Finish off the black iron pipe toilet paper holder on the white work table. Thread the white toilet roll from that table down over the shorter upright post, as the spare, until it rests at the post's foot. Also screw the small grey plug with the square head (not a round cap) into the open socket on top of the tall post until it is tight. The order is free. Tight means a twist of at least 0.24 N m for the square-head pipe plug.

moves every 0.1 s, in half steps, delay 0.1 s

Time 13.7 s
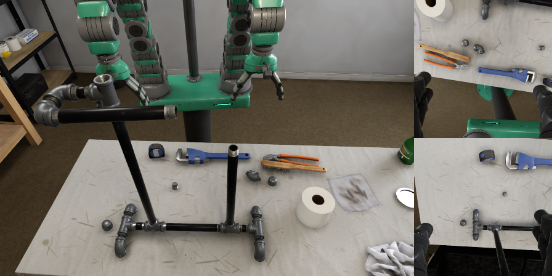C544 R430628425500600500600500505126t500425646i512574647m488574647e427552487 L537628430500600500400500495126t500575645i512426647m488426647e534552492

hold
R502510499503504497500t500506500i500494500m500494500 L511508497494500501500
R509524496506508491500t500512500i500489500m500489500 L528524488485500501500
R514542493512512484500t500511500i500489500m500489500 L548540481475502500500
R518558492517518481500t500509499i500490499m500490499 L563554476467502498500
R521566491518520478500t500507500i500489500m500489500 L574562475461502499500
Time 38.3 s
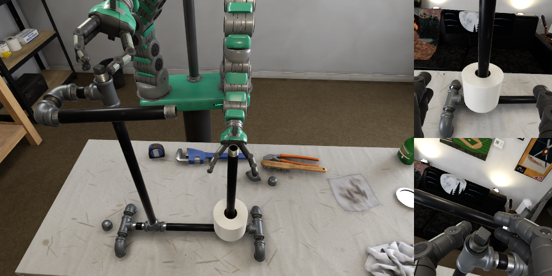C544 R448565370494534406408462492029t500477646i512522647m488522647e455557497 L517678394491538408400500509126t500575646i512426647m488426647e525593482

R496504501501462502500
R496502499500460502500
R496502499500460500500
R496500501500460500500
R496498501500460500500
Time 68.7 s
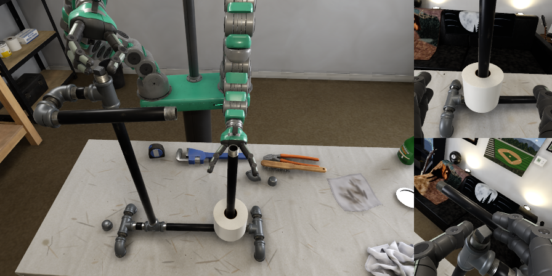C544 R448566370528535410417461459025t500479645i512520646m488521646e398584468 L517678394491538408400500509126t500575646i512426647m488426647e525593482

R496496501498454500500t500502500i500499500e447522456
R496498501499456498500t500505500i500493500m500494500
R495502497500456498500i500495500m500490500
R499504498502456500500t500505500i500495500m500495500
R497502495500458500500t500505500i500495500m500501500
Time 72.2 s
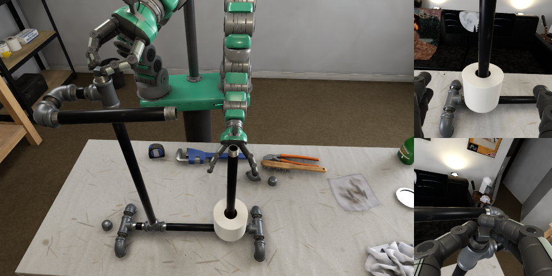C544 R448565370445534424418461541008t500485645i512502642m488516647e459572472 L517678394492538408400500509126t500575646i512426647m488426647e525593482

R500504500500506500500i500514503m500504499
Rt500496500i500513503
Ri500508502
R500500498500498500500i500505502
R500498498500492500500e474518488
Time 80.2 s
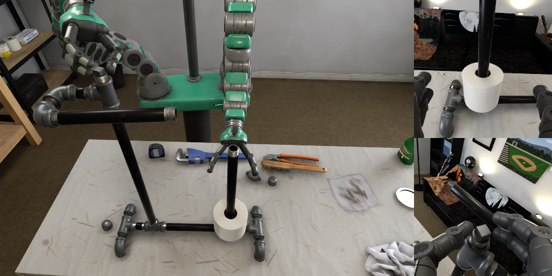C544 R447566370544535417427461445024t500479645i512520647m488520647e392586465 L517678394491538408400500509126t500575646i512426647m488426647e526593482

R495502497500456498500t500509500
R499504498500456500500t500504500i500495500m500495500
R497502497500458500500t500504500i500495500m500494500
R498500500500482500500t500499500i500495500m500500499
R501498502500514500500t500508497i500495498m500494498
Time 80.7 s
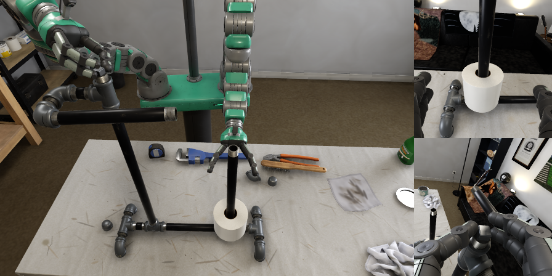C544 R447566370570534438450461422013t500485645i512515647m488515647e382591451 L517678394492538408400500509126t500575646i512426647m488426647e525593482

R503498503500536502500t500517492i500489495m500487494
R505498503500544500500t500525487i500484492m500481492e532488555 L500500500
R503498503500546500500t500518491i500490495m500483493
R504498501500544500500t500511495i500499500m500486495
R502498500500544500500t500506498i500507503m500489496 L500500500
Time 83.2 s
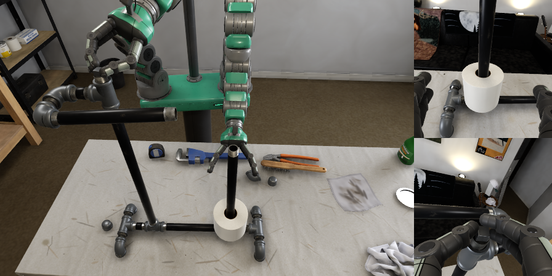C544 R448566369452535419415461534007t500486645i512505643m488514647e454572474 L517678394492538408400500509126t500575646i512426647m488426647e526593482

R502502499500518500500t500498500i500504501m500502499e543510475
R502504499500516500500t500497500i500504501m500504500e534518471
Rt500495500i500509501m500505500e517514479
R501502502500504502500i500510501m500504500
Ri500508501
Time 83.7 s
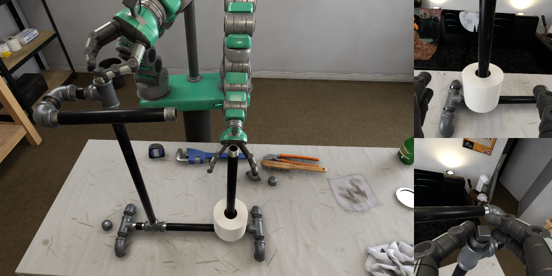C544 R448566369443535425419461544016t500481645i512511645m488518647e462575468 L517678394492538408400500509126t500575646i512426647m488426647e525593482

Ri500505501
R500498498500498500500e491508494
R500498498500490500500e467524482
R498500500500482500500
R496502501500480500500
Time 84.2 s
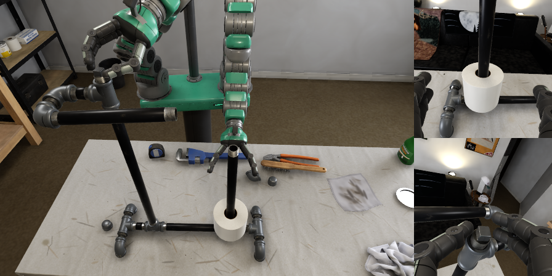C544 R448566369446534423417461541024t500479645i512519646m488520647e459577467 L517678394491538408400500509126t500575646i512426647m488426647e526593482

R498502501500480500500
R498502500502474500500
R496500501500466500500e425534486
R495500503500458500500e407528492
R493500502500454498500e396522496
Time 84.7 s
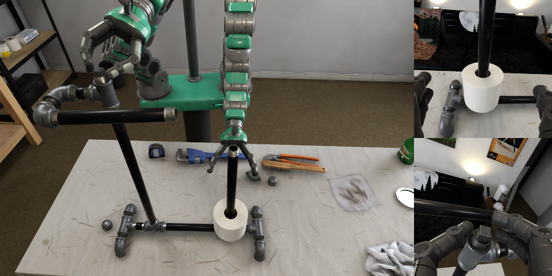C544 R448566369465534413410461520024t500479645i512519646m488520647e444586462 L517678394491538408400500509126t500575646i512426647m488426647e526593482

R495500503500452500500e394518497
R494498501500450500500e392514497
R494500501500450500500e392512495
R494502501500450498500e397510494
R496502501500450500500e399508492
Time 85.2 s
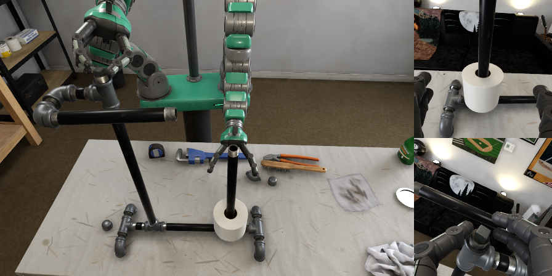C544 R448566370504534406410461482024t500479645i512519646m488520647e418591461 L517678394491538408400500509126t500575646i512426647m488426647e526593482

R496502501500450500500e403506491
R494500501500450500500e406502490
R494502499500450498500e413498485
R492502498500450498500e422496483
R496500499500450498500e432492482
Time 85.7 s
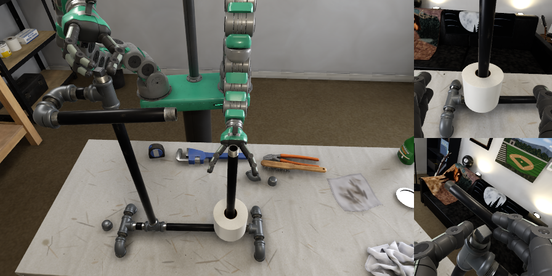C544 R447566370542535416425461446024t500479645i512519646m488521647e395591460 L517678394491538408400500509126t500575646i512426647m488426647e526593482

R496498501500450500500t500504500i500497500m500496500e447492473
R496498499500450500500t500505500i500491500m500490500e460496460
R497500497500454500500i500496500m500495500e473494457
R497502497500460500500t500505500i500496500m500495500
R497498497500464500500t500503499m500497499
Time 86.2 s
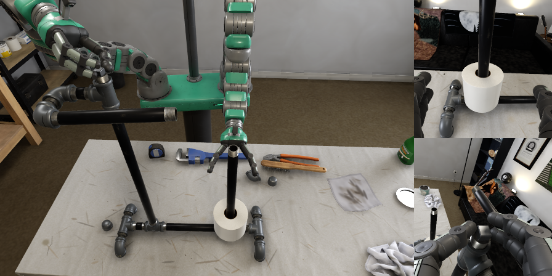C544 R447566370571535439451461422015t500483645i512514646m488515647e382590452 L517678394492538408400500509126t500575646i512426647m488426647e526593482

R500498500500482500500t500512495i500491497m500489496
R503500503500508500500t500519491i500486494m500484493
R501500502500528500500t500510496i500493497m500489496
R501500502500536500500t500511495i500495498m500485494e502514533 L500500500
R503498503500542500500t500512494i500497499m500483493
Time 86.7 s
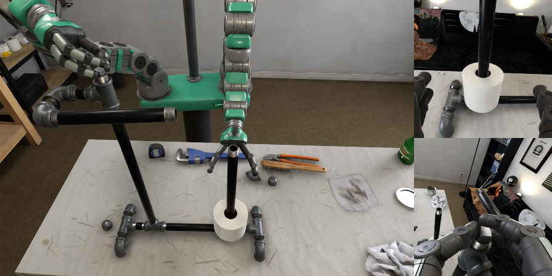C544 R447566370573535441454461420004t500488644i512503642m488515647e382589450 L517678394492538408400500509126t500575646i512426647m488426647e526593482

R503498503500546500500t500514494i500496499m500482493
R503498503500546500500t500512495i500499500m500483493
R503498503498546500500t500508497i500502502m500486495
R504500501498548500500t500510496i500502501m500485494
R504500501500548500500t500511495i500501500m500484493
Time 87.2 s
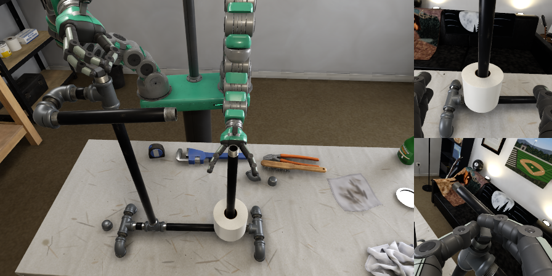C544 R447566370547535419429461442003t500488644i512501642m488514647e389586464 L517678394491538408400500509126t500575646i512426647m488426647e525593482

R506500501500548500500t500510496m500485494
R504500499500548500500t500504499i500504502m500489496
R504500499500548500500
R504500499500546500500
R504502499500546500500m500490497
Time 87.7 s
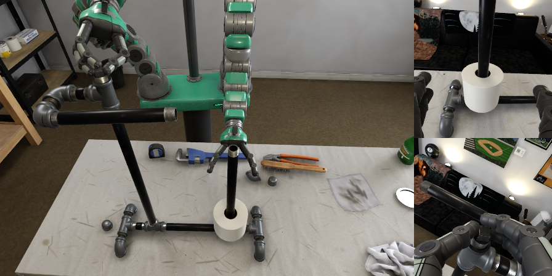C544 R448566370506534406410461480005t500487645i512505644m488514647e407578475 L517678394492538408400500509126t500575646i512426647m488426647e525593482

R505502497500546500500
R505500497500548500500e624476507
R505500497500542500500t500506498m500490496e618484506
R504502499500528500500t500508497i500499499m500489495e591490507
R502500499500518500500i500498499m500488495e568492508 L500500500
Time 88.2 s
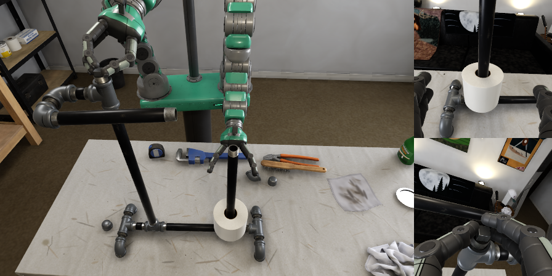C544 R448566369471534411409461515006t500487645i512506644m488514647e434571478 L517678394492538408400500509126t500575646i512426647m488426647e525593482

R503498497500514500500t500507497i500499500m500490496e566494510
R502500499500514500500t500509497i500499500m500488496e572492515
R501498504500512502500t500504498i500502501m500491497e559494510
R499496504500512502500t500505498i500501500m500490496e534502494
R500498500500514500500t500507497m500489496e518512476
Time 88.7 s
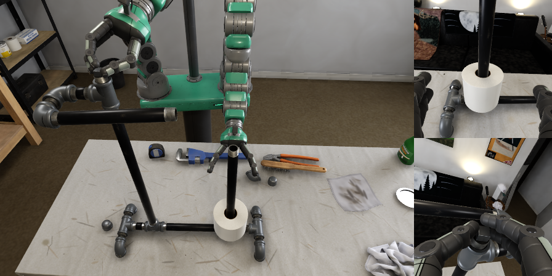C544 R448566369460534415412461525006t500486645i512505644m488513647e450569481 L517678394492538408400500509126t500575646i512426647m488426647e525593482

R502502499500516500500t500510496i500499499e524512471
R502502499500516500500t500513495i500497499m500489495e533510475
R502500500500518500500t500514494i500496498m500487494e540506481
R502500499500518502500m500486494e542506481
R500500498500516502500t500510496i500499500m500487495e537510476
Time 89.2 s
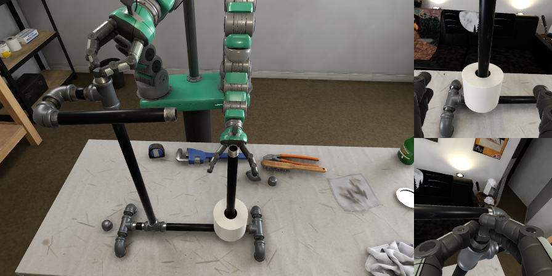C544 R448566369450535421415462537004t500487645i512503643m488513647e457571475 L517678394492538408400500509126t500575646i512426647m488426647e525593482

R502500500500514502500t500508497m500490496e528512476
R500502500500502500500t500502499m500496499
R500502500500490500500t500499500i500501500m500501500
R498500501500482500500t500498500i500502500
R498502501500480500500t500498500i500503500m500501500
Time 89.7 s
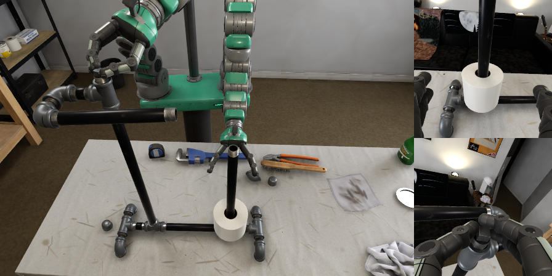C544 R448566369447534423417461540005t500487645i512503643m488515647e461571474 L517678394491538408400500509126t500575646i512426647m488426647e525593482

R497502503500476500500t500497500i500503500m500502500e505468563
R499500504500470500500t500494500i500509501m500505499e501470564
R495498503500466498500t500494500i500512502m500505499e496470561 L500502500
R495498503500460498500i500512503m500503500e484466556
R495496505498458500500m500501500e467458550
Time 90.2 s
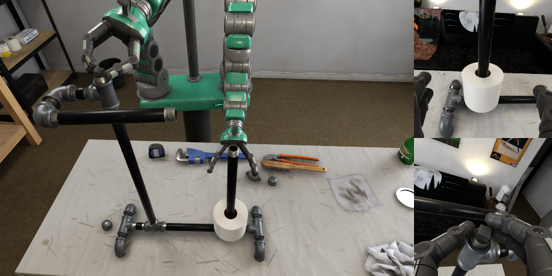C544 R448567369468535412410461517020t500480645i512513644m488520647e461562489 L517678394491538408400500509126t500575646i512426647m488426647e526593482

R493494504498456500500i500505502e445452542
R497500503500456500500
R495500503500456500500
R495502503500456500500i500501500
R496498501500456500500
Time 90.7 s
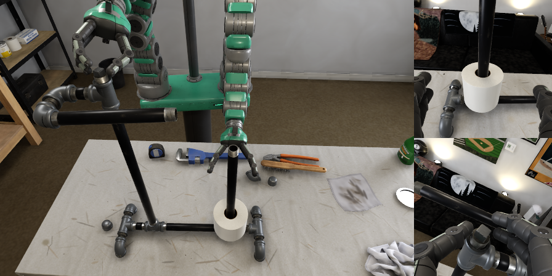C544 R448566370501535406409461485024t500479645i512519647m488520647e445551498 L517678394491538408400500509126t500575646i512426647m488426647e526593482

R496504499500456500500
R496502499500456500500
R494502499500456500500
R494500499500456500500
R494500499500456500500t500502501i500497500m500497500
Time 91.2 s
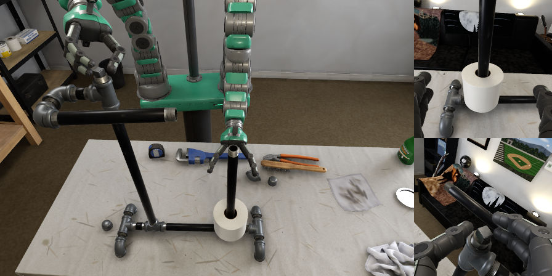C544 R448566370540535415424462448025t500479645i512520646m488521647e416550493 L517678394491538408400500509126t500575646i512426647m488426647e526593482

R494498499500456500500t500507501i500495500m500494500
R494498499500456500500t500509500
R495504497500460500500t500506500i500495500m500494500
R497502497500464500500t500504499i500495500m500500499e485544424
Rt500502499i500499500m500498499
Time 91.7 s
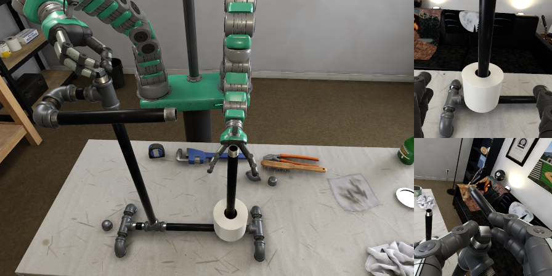C544 R447566370568534435448461424013t500486646i512514647m488516647e402561477 L517678394492538408400500509126t500575646i512426647m488426647e526593482

R502500500500504500500t500511495i500494497m500491496
R504498501500526500500t500519491i500488494m500484494
R503498503500538500500t500517492i500489495e518460572
R503496503500544500500e530460573
R503496503500544500500t500515493i500498500e546458567
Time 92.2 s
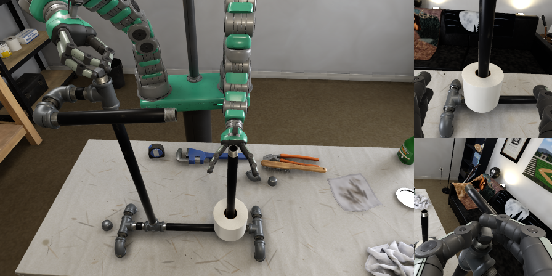C544 R448567370560535427438462431003t500489644i512503642m488516646e403559480 L517678394491538408400500509126t500575646i512426647m488426647e526593482

R503498503500546502500m500484494
R501498502500546502500
R504498501500544500500
R502498500500544500500i500499499m500482493
R502498500500544500500t500514494i500499500m500484494
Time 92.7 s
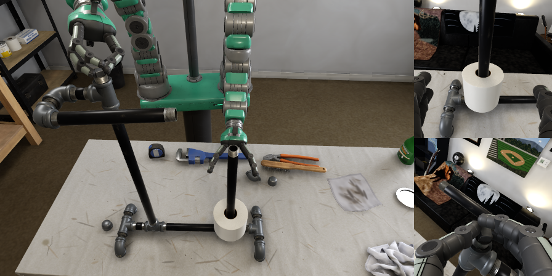C544 R448566370527535410417461460002t500490644i512502642m488516647e420549494 L517678394492538408400500509126t500575646i512426647m488426647e526593482

R502498500500544500500t500513494i500501500
R504496501500544500500t500513494i500502501m500486495
R504498501500546500500t500512494i500503501m500488495
R504498499500544502500t500512495m500488496
R504498499500544502500t500511495i500502501m500489496
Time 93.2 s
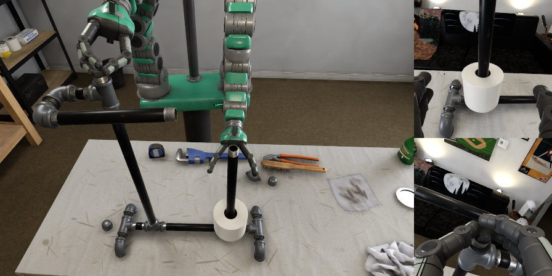C544 R448566369490534407408461496004t500488645i512503642m488515647e450553497 L517678394492538408400500509126t500575646i512426647m488426647e525593482

R505502497500544500500
R505502497500540500500e524536450
R502502499502536500500e505528444
R502500499502530500500t500506498m500493498e496528439
R500500500500526500500t500501500m500499500e491530442 L500500500
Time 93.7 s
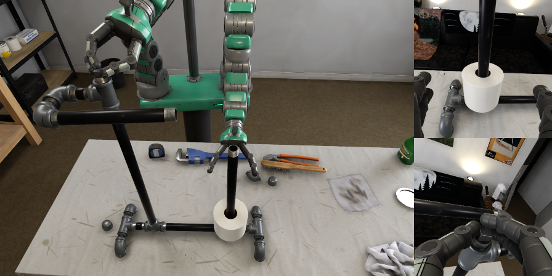C544 R448567369458535416412461527004t500489645i512505643m488515647e462564487 L517678394492538408400500509126t500575646i512426647m488426647e525593482

R500500498500520500500t500499500i500501500m500500499e491534442
R498498500500518500500t500498500i500502500m500501499e494536441
R496498499500518500500t500498500i500503500m500501499e507532446
R498500500500516500500t500498500i500503500m500502500e518524461
R500502500500510500500t500493500i500509502m500505500
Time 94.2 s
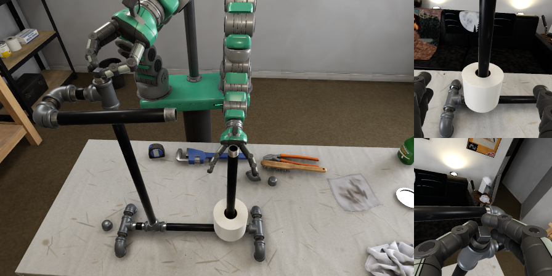C544 R448566369445535424418461542010t500485646i512507643m488517647e461572472 L517678394492538408400500509126t500575646i512426647m488426647e526593482

R500500500t500492500i500510503m500503500
Ri500510503
Rt500498500
Rt500501500i500504501
hold
R500498500500492500500
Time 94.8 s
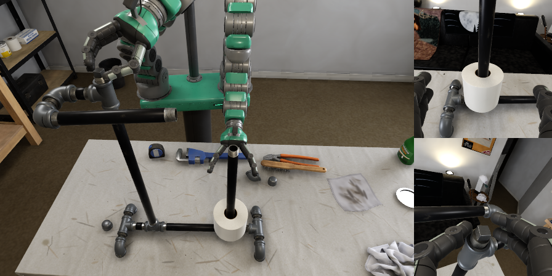C544 R448566369443534426419461544025t500477646i512518646m488520647e463573469 L517678394492538408400500509126t500575646i512426647m488426647e526593482

R500500500500484500500i500501500
R498498501500480500500
R498504500502480500500
R498502501500478500500
R497502503500470498500e503468564 L500500500
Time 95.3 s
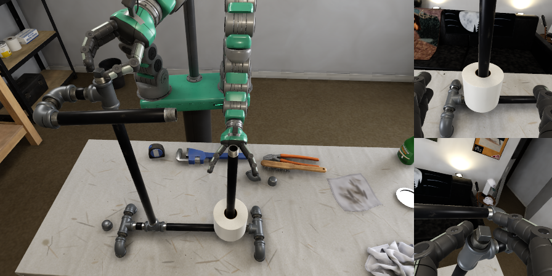C544 R448566369452534420415460534024t500479646i512520647m488520647e461567479 L517678394492538408400500509126t500575646i512426647m488426647e526593482

R495500505500464498500e495468565
R493496502499460498500e484466558
R497496503498454500500e467456552
R493496504500452500500
R495500505500452500500
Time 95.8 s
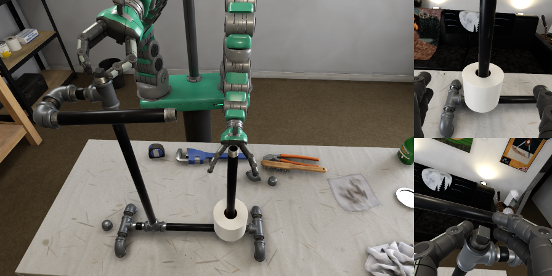C544 R448567369475535410408461510024t500479646i512520647m488520647e458559494 L517678394491538408400500509126t500575646i512426647m488426647e526593482

R496504501500452500500e398458513
R496504501500454500500e391472501
R495496503500454500500e383482490
R496502501500452500500
R494502499500452500500
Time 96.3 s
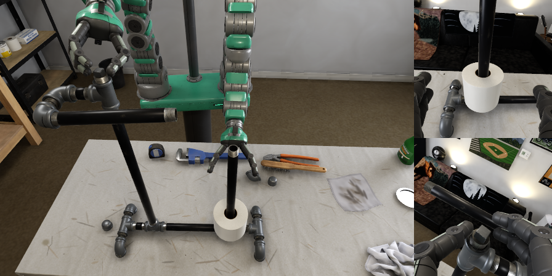C544 R448566370518535408413462468024t500479646i512520647m488520647e433549497 L517678394491538408400500509126t500575646i512426647m488426647e526593482

R495502497500452500500
R494502499500452502500
R492498498498452500500
R494500499500454500500t500506500i500495500m500494500
R495500497500456500500
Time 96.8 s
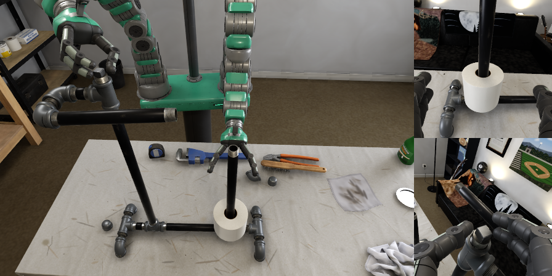C544 R447566370555534424434461435025t500479646i512520646m488521647e407554485 L517678394491538408400500509126t500575646i512426647m488426647e526593482

R497498497500460500500t500506500i500495500m500494500
R497498497500470500500t500506500i500495500m500499500
R498498500500478500500t500501499i500495500
R499498498500482500500t500507497i500496499m500493498e496536448
R499496496500484500500t500516492i500490495m500486494e495540443
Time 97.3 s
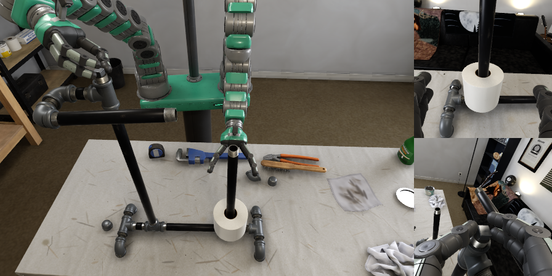C544 R447566370574535442455461419013t500485646i512514647m488516647e401566468 L517678394492538408400500509126t500575646i512426647m488426647e526593482

R499498496500484498500t500523488i500486493m500480492e494552433
R502498500500488500500t500521489i500489494m500484493e500550447
R503498503500500500500t500521490i500494497m500483493e515520487
R504498501500512500500t500518491i500499500e526488529
R504498501500518500500t500517492e523468551
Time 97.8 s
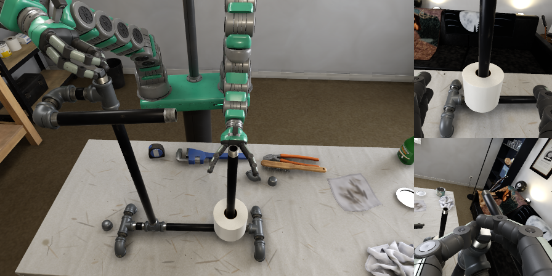C544 R446566370580534452465461415001t500489644i512500640m488514647e401575457 L517678394492538408400500509126t500575646i512426647m488426647e526593482

R502498500500520500500e516466555
R502500500500520500500t500516493i500501501m500483493e510468554
R502500500500522500500t500514493 L500500500
R502500500500526500500t500514494i500502501m500484494
R502500500501528502500t500513494
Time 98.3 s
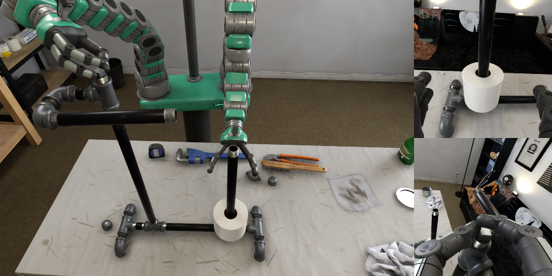C544 R447566370573534440453461421002t500489644i512500641m488515647e404567471 L517678394491538408400500509126t500575646i512426647m488426647e526593482

R502500500501532502500t500512495i500502501m500485494e501470558
R504500501500538500500i500502501e508470560
R506498501498544500500t500511495e522462563
R505498503500548502500m500486494 L500500500
R506498501500550502500t500511495
